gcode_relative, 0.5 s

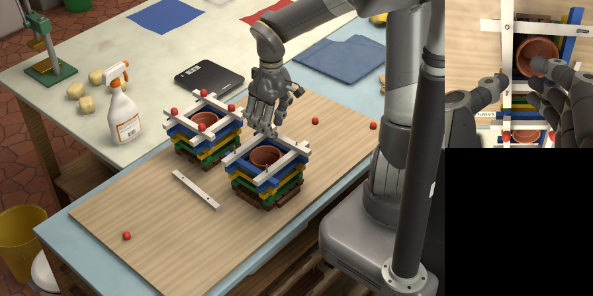R 486 -59 215, 0 4 -100, 0 100 4, 27, tips 0 -27 175, 30 24 178, 0 24 178, -30 24 178. Base. Camera -416 905 1244, 58 -50 -64, -70 -71 -9

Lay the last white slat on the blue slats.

G91 G1 X62.5 Y101.3 Z-14.2 A-1.3 B-0.2 C-2.3 S27.4
